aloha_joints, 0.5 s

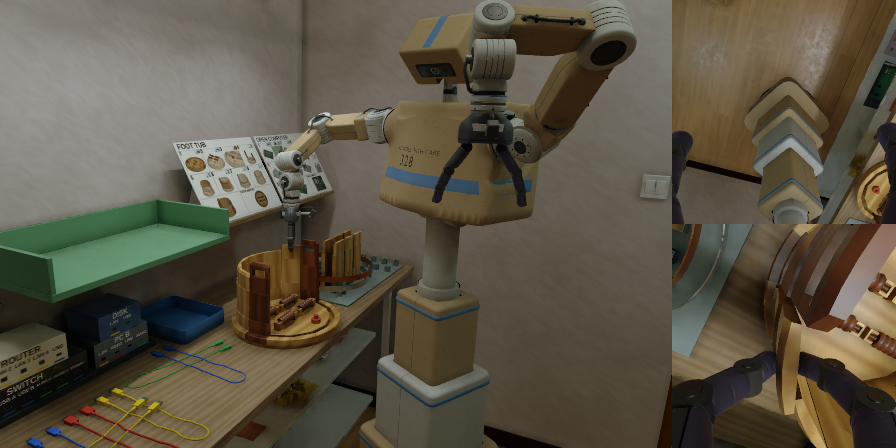R joints 72 87 -105 107 -55 -8 51, 233 -501 220, 3 6 -100, 55 83 7, 7, tips 0 -11 145, 0 13 146. L joints 156 44 -141 104 -84 41 -89, 335 400 561, 0 0 -100, 77 -64 0, 126, tips 0 75 146, 0 -74 147. Torso joints 739. Base. Camera 1030 982 716, -54 -81 -24, -84 55 2
[2.722, 0.773, -2.455, 1.812, -1.474, 0.714, -1.550, 1.00, 0.000, 0.075, 0.146, 0.000, -0.074, 0.147, 1.254, 1.517, -1.832, 1.875, -0.968, -0.137, 0.886, 0.05, 0.000, -0.011, 0.145, 0.000, 0.013, 0.146, 0.739, 0.000, 0.000, 0.000]

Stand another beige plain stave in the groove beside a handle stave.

[2.723, 0.774, -2.455, 1.814, -1.474, 0.714, -1.550, 1.00, 0.000, 0.075, 0.146, 0.000, -0.074, 0.147, 1.222, 1.438, -1.847, 1.847, -0.955, -0.188, 0.935, 0.00, 0.000, 0.019, 0.126, 0.000, -0.031, 0.114, 0.739, 0.000, 0.000, 0.000]
